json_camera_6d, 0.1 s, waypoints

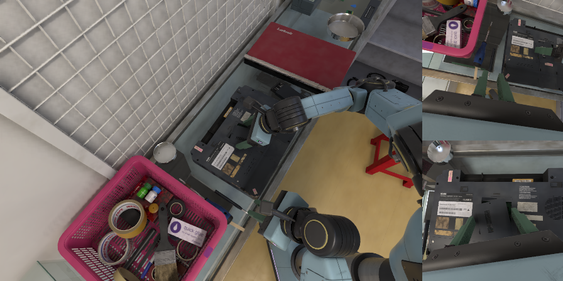R 107 -21 757, -44 23 87, 32 -86 39, 80. L 115 174 582, -43 5 90, 58 -75 32, 22. Camera 734, -5 -43 -90
{"right": {"position": [0.107, -0.021, 0.757], "rotation": [-0.840, -0.447, -0.307, 0.319, -0.865, 0.389], "gripper": 0.080}, "left": {"position": [0.115, 0.174, 0.582], "rotation": [-0.698, -0.655, -0.291, 0.575, -0.754, 0.317], "gripper": 0.022}}

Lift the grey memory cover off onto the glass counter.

{"right": {"position": [0.108, -0.019, 0.760], "rotation": [-0.843, -0.446, -0.300, 0.317, -0.863, 0.393], "gripper": 0.080}, "left": {"position": [0.115, 0.174, 0.582], "rotation": [-0.694, -0.657, -0.295, 0.576, -0.752, 0.320], "gripper": 0.022}}
